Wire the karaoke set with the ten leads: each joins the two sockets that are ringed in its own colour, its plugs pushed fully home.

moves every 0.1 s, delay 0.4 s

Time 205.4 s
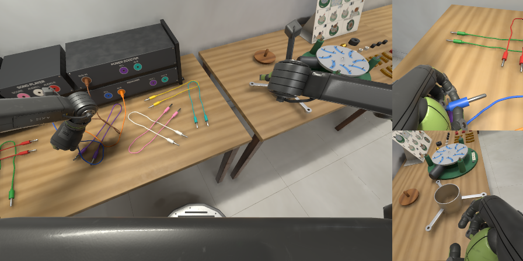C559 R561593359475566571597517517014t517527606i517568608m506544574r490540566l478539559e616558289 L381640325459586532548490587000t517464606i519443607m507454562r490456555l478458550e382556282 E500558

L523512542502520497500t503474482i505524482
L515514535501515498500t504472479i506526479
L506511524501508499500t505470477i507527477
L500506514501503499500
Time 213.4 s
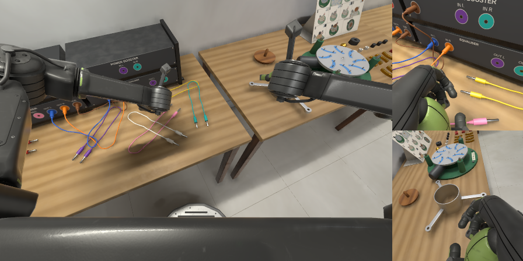C559 R561593358475566571597518517014t517527606i517568608m506544574r490540566l478539559e616558289 L462636367521586547594496465015t517474607i517432608m506456575r490460566l479461560e417554311 E500558

hold
hold
hold
hold
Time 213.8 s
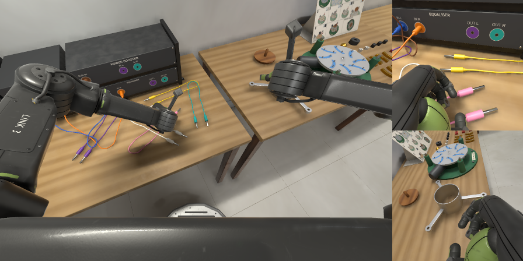C559 R561593358475566571597518517014t517527606i517568608m506544574r490540566l478539559e616558288 L471652366530585544583499445015t517474607i517432608m506456575r490460566l479461560e423564311 E500558

hold
L499498500
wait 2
L499499499
hold
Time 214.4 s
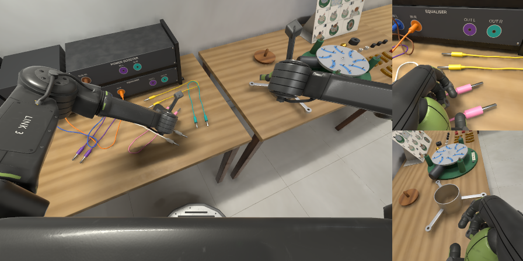C559 R561593358475566571597518517014t517527606i517568608m506544574r490540566l478539559e616558288 L471653366530585544583500444015t517474607i517432608m506456575r490460566l479461560e423565311 E500558

L499500499
L502502502
L505506504
L508510506
L508514507
L506514505
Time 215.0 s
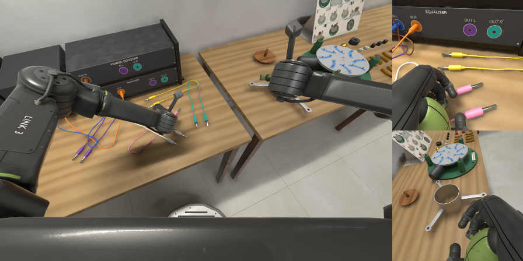C559 R561593358475566571597518517014t517527606i517568608m506544574r490540566l478539559e616558288 L471654366530585544583500444015t517474607i517432608m506456575r490460566l479461560e423565311 E500558

L502512502
L499508500e509505501
L499505499e506501501
L499504499e503503500
